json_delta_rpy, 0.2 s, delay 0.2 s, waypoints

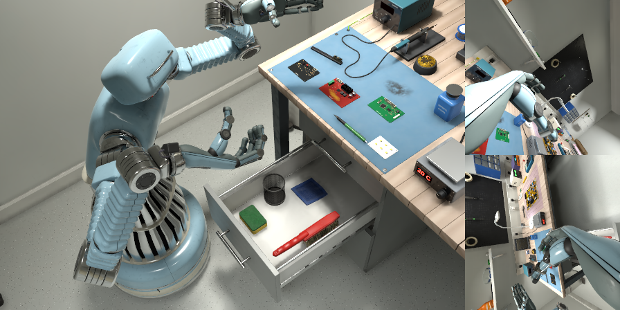R 522 -221 799, 22 93 30, 74 5 -67, 64, tips 16 46 128, 25 126 127, 6 127 127, -11 127 122, -27 129 106. L 587 193 788, 63 -77 10, -75 -64 -16, 108, tips 16 -23 126, 25 -155 127, 7 -155 127, -11 -156 122, -28 -156 103. Camera 713 -888 1575, -20 59 -78, 98 20 -10

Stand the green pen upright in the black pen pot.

{"right": {"position": {"x": 58.8, "y": 11.8, "z": -30.0}, "rotation": {"roll": 27.3, "pitch": 16.9, "yaw": 7.2}, "grip": 0.50, "thumb": {"thumb_x": 0.1, "thumb_y": 7.7, "thumb_z": 0.0}, "index": {"index_x": 0.0, "index_y": -3.9, "index_z": 0.0}, "middle": {"middle_x": 0.0, "middle_y": -2.8, "middle_z": 0.0}, "ring": {"ring_x": -0.1, "ring_y": -0.1, "ring_z": 0.1}, "little": {"little_x": 0.0, "little_y": 0.1, "little_z": 0.4}}, "left": {"position": {"x": 0.1, "y": 0.0, "z": -0.2}, "rotation": {"roll": 0.0, "pitch": 0.0, "yaw": -0.1}}}
